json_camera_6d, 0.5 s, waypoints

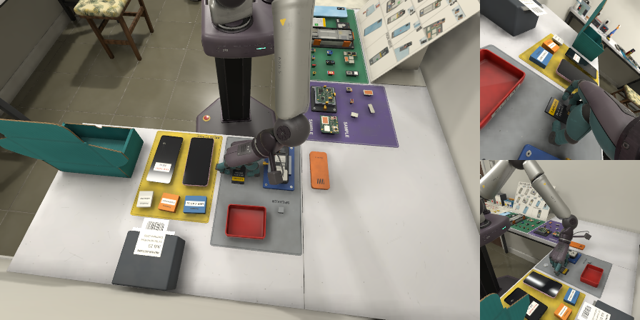R -4 43 664, 0 51 86, -100 -9 5, 30, tips 16 16 107, 17 78 108, 6 44 71, -10 39 62, -22 39 57. Base. Camera 609, -1 -46 -89
{"arm": {"position": [-0.004, 0.043, 0.664], "rotation": [-0.099, 0.854, -0.510, -0.995, -0.087, 0.048], "gripper": 0.030, "thumb": [0.016, 0.016, 0.107], "index": [0.017, 0.078, 0.108], "middle": [0.006, 0.044, 0.071], "ring": [-0.010, 0.039, 0.062], "little": [-0.022, 0.039, 0.057]}, "base": [0.000, 0.000, 0.000]}

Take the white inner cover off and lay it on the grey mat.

{"arm": {"position": [0.018, 0.025, 0.624], "rotation": [-0.100, 0.864, -0.493, -0.995, -0.087, 0.049], "gripper": 0.030, "thumb": [0.016, 0.016, 0.107], "index": [0.016, 0.078, 0.108], "middle": [0.006, 0.044, 0.074], "ring": [-0.010, 0.040, 0.066], "little": [-0.022, 0.039, 0.059]}, "base": [0.000, 0.000, 0.000]}
